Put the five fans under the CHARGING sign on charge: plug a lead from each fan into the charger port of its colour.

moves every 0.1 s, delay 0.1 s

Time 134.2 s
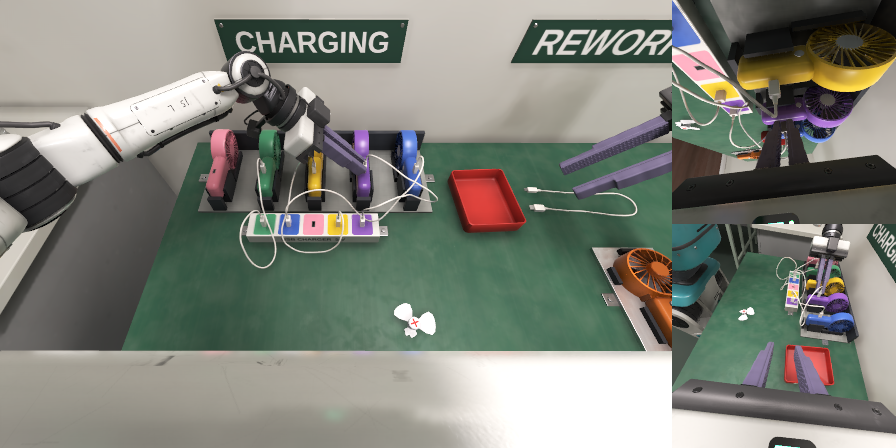C558 R587587326430571499499500600038e634538252 L510613356570571501499500600011e413559299 E500558

hold
hold
hold
hold
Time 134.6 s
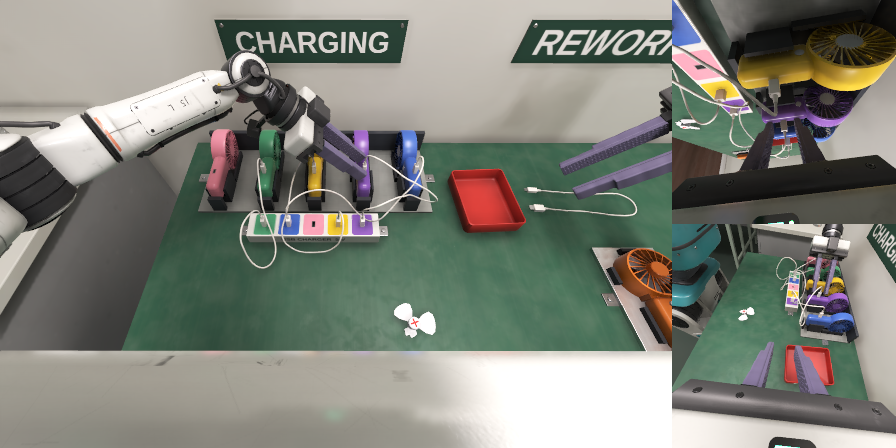C558 R587587326430571499499500600038e634538252 L510612356570571501499500600038e413559299 E500558

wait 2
R501501501503497500500 L494494500
R501503503508492500500 L488485500
R502505505514486500500 L478473501
R503506506519481499500 L469465500500499501500
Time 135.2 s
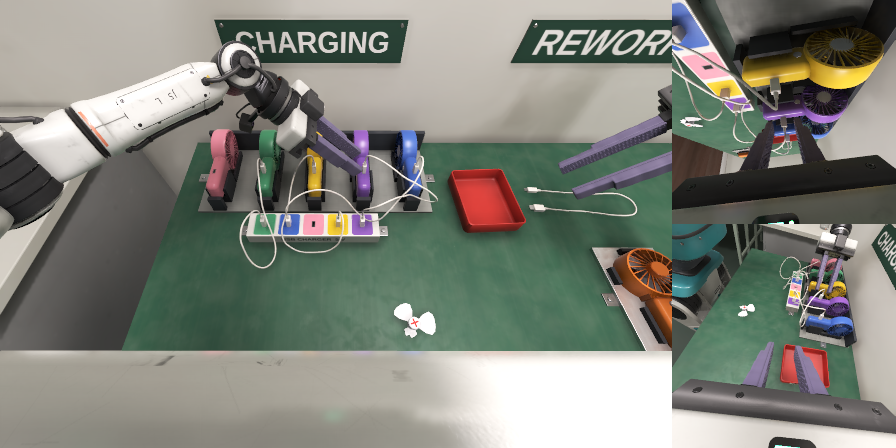C558 R587589327430571499487489599038e633539253 L505606356570571501498500600038e409556298 E500558

R503506506522478499500 L460464498499494503500
R502506506523477499500e499498506 L454470494498490504500
R503507507523477499500e498499506 L448482490498488504500
R503506507523476500500 L444492487498488505500
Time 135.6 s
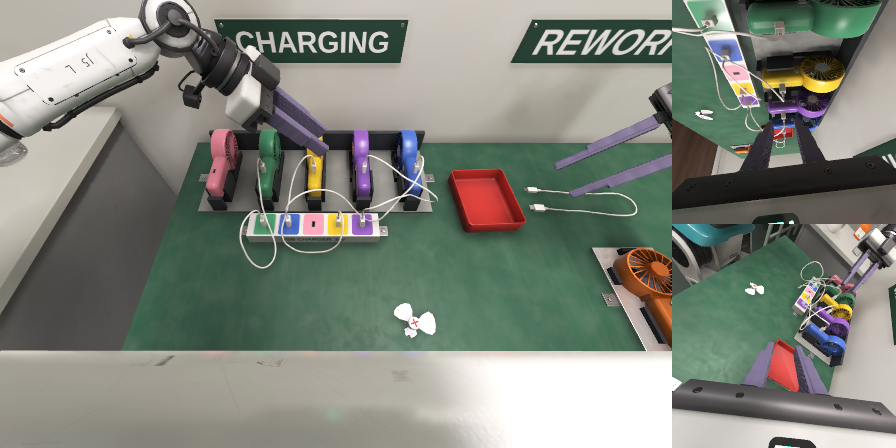C558 R589591330431572500456458579038e632539256 L485593353566575509485501599038e392548290 E500558

R503507506523476500500 L443496486498488505500
R503506507523477499500 L444496486498488504500
R503507507523477499500 L443496485499487504500
R503507507523476499500 L443496485499487504500
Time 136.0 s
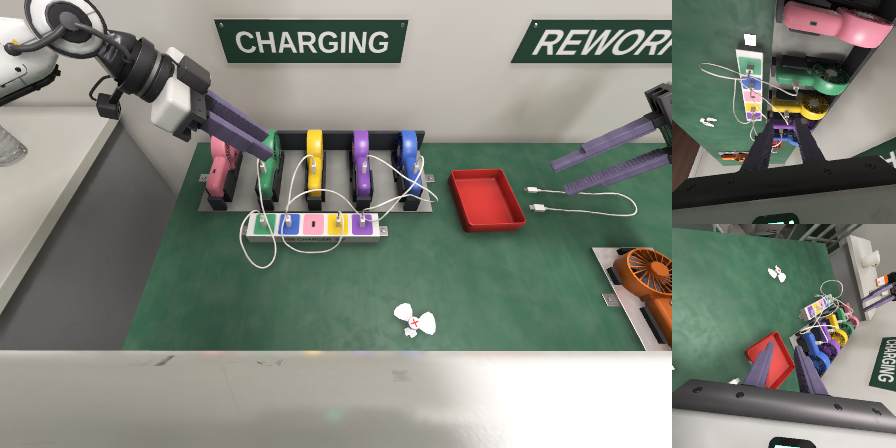C558 R590594333431572500434437540038e631541259 L460591346558579520466501594038e375543274 E500558

R503507507523476499500 L445496486499488503500
R503506507523476499500 L450496486499489503500
R503507507523476499500 L463497489499492502500
R504507507523476499500 L476498494499496501500
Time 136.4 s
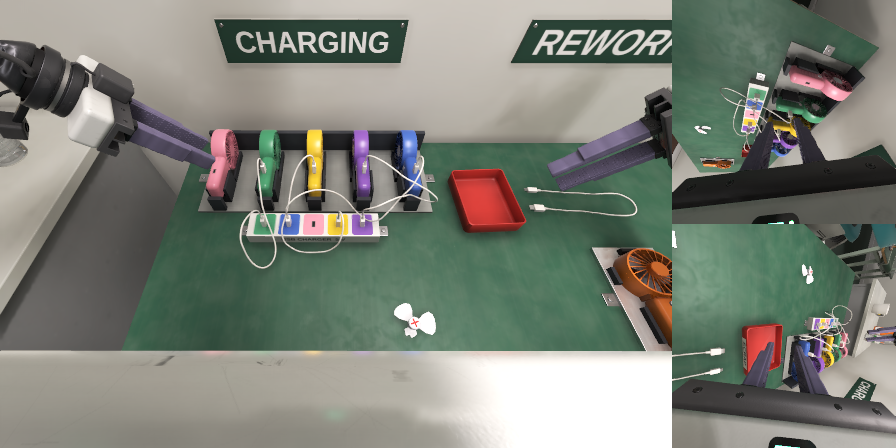C558 R591597336432573500427432497038e630543261 L441589341551581528451500587038e367540260 E500558

R503507507523476499500 L489500498499498501500
R503507507523476499500
R503507507523476500500 L500500500
R503506507523476500500 L500500500
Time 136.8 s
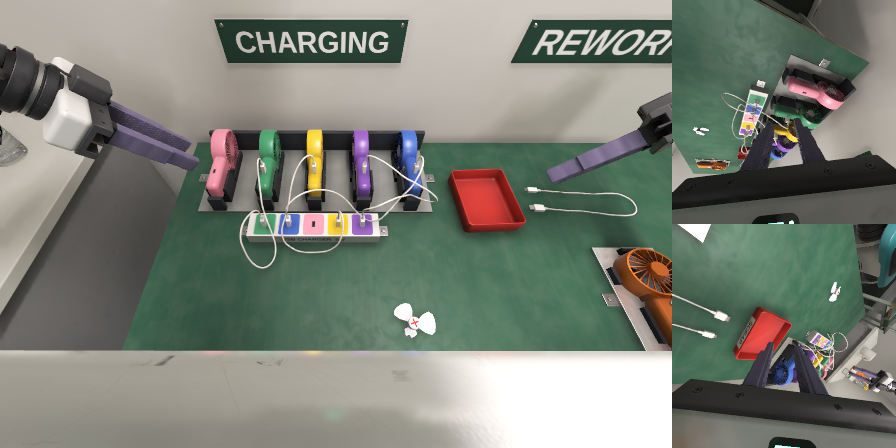C558 R593600339432573500439444444038e628546265 L436589340549582529449501586038e365539255 E500558

R503507506523476499500
R503507507523476498500
R503506507522476498500
R503506507522475499500
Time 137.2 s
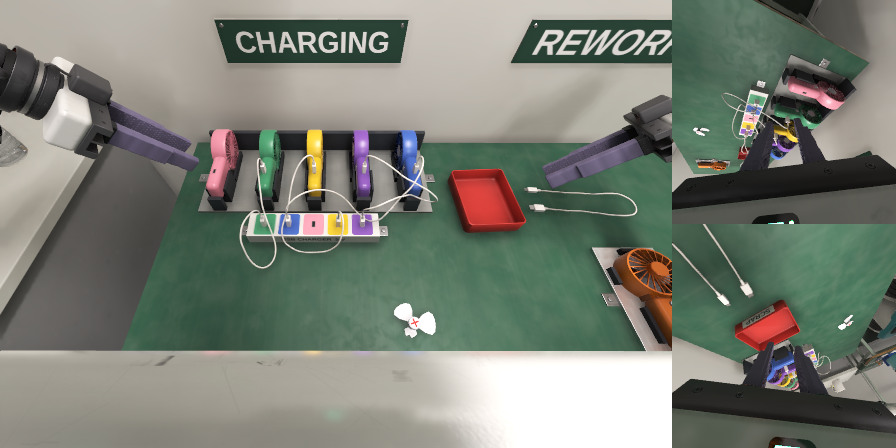C558 R594603342433574501466470411038e626548268 L436589340549582529449500586038e365539255 E500558

R503507506522476499500
R503507506520478499500
R504507507514485499500
R503506508508491500500
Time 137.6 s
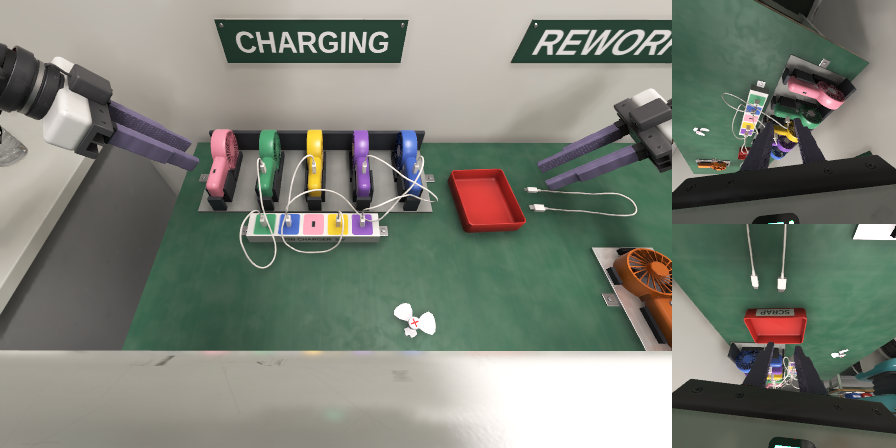C558 R595606345433574501496497400038e623550272 L436589340549582529449500586038e365539255 E500558

R502504505
hold
hold
hold
B497500504
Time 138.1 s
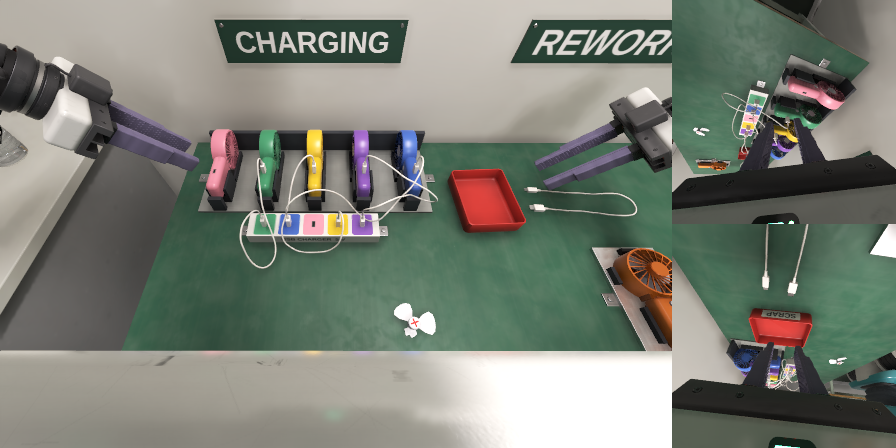C558 R596607347433574500499500400038e622550274 L436589340549582529449500586038e365539255 E500558

B487500513
B472499527
R499498498 L498499497501500500500 B458499540
R498498498 B448498551
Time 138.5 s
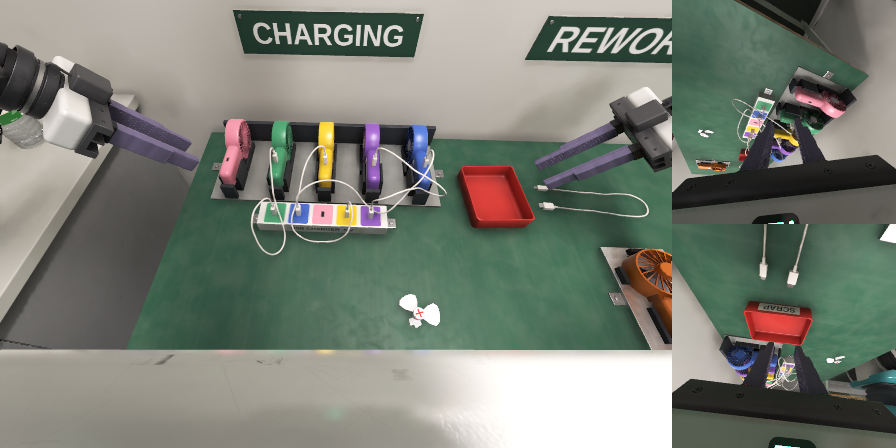C558 R596607346433574500499500400038e622550274 L436589339549582529449500586038e365539255 E500558

B443497557
R500500500 B441497559
B443497556
B448497551
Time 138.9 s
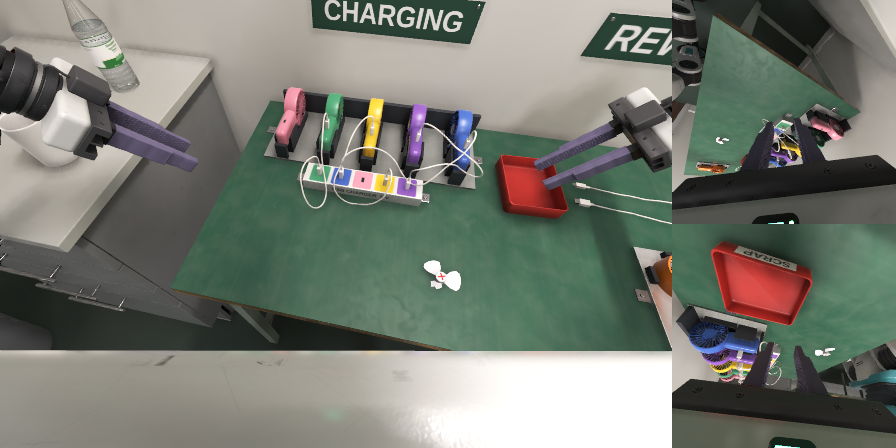C558 R595607347433574500499500400038e622550274 L436589340549582529449500586038e365539255 E500558

B457498542
L501500501 B470499530
B485499516
R502502501500500500500 L502501503 B496500502
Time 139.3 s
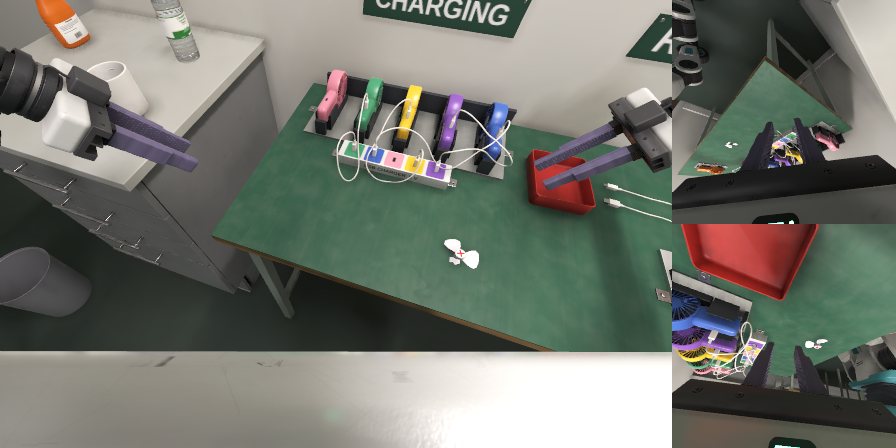C558 R595606347433574501499500400038e622550275 L436589340549582530449500586038e365539257 E500558

R502502501 B499500488
B497500476
R501499499 B494500464
B491501453
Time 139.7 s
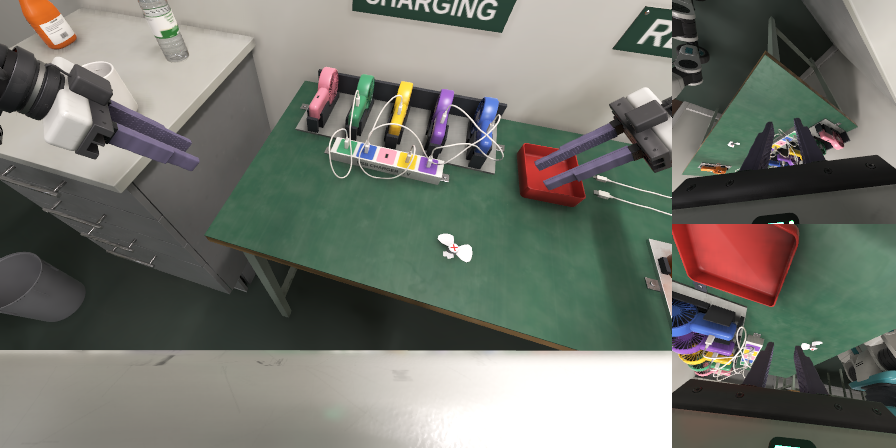C558 R596607346433574501499500400038e622550274 L436589340549582529449500586038e365539255 E500558

R501500499 L501500500 B489501444
L501500500 B488501436
R501500499 B488501430
B487501426
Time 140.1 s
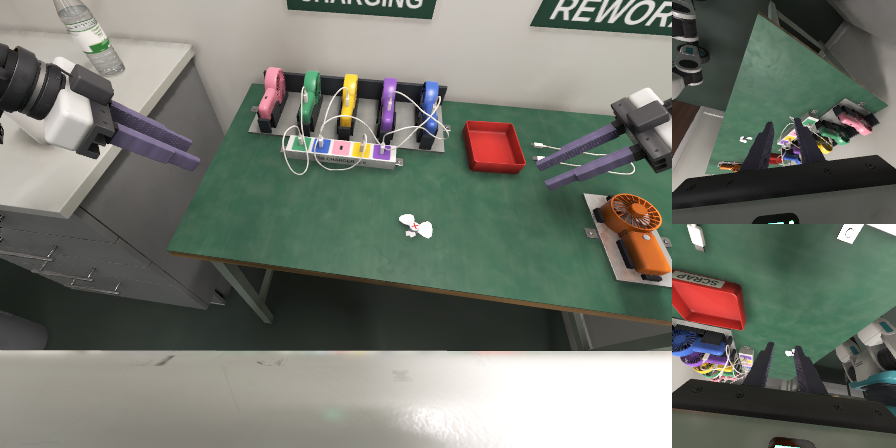C558 R596607346433574501499500400038e622550273 L437589340549582529449500586038e365539256 E500558

B486500424
L500500500 B487500425
B487501427
B488501431
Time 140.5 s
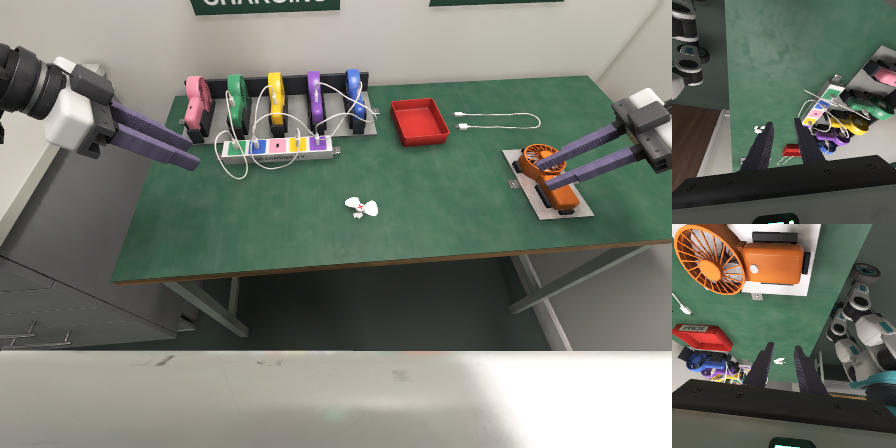C558 R596607346433574501499500400038e620550278 L437589340549582529449500586038e364540253 E500558

B489501438
B491501446
B492500456
L499500500 B494500467
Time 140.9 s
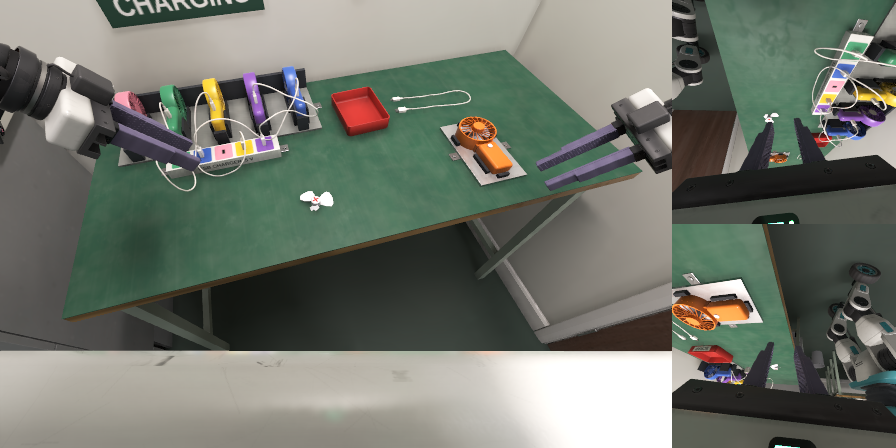C558 R596607346433574501499500400038e622550273 L437589340549582529449500586038e365539256 E500558

R499500500 B496500479
R498500501 L499500500 B499500491
L498500500 B506500503
B517500513
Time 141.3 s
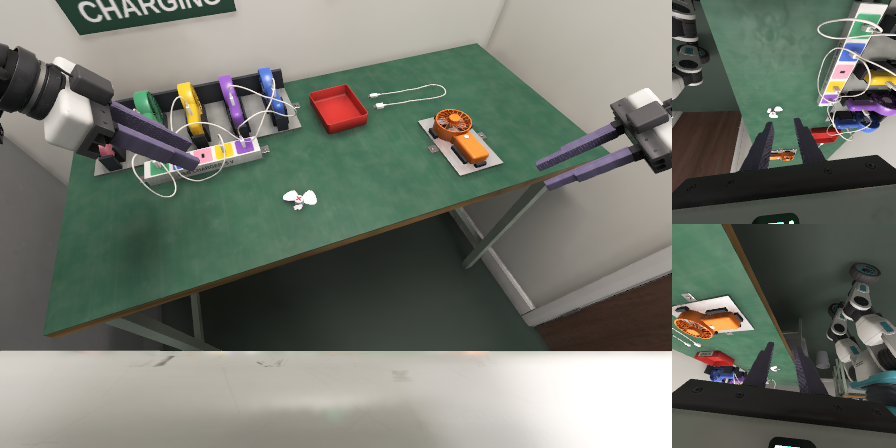C558 R596607346433574501499500400038e622550273 L436589340549582529449500586038e365539256 E500558

B529501522
R499501502 B541501530
L499502501 B550502538
R499501502 B557502543
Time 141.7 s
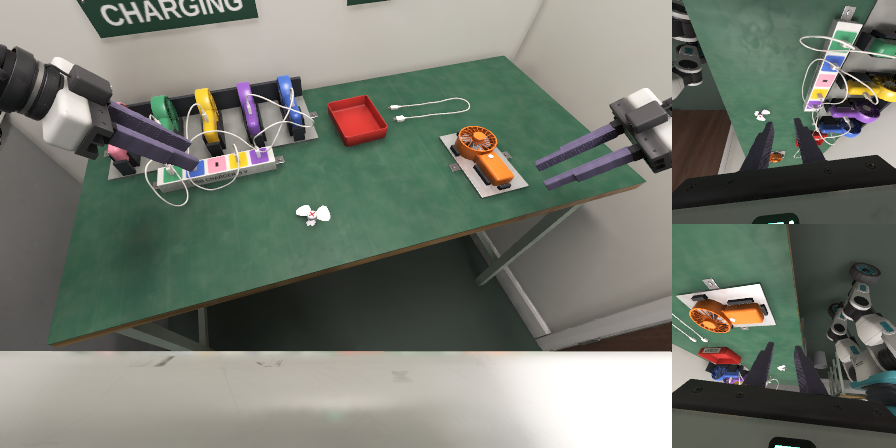C558 R596607347433574501499500400038e622550274 L436589340549582529449500586038e365539255 E500558

L499501500 B562502546
B563503547
L500500500 B562503547
B558503544
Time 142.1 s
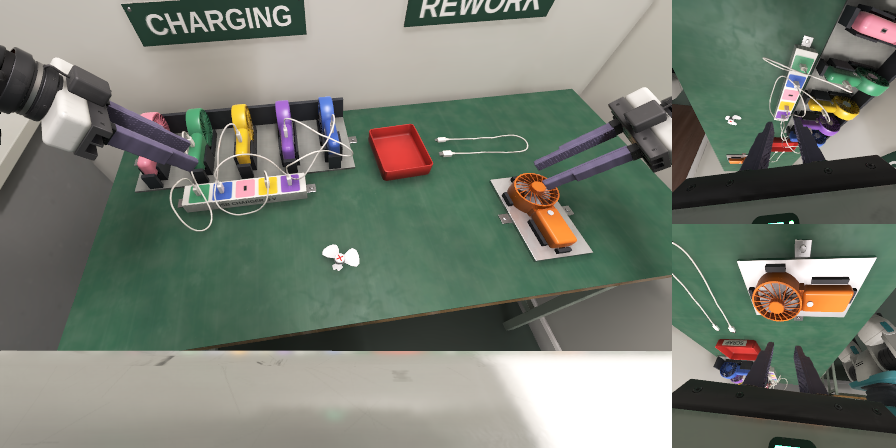C558 R595607347433574500499500400038e622550274 L436589339549582529449500586038e365539255 E500558

B552502539
B543501533
B533501526
B521501517
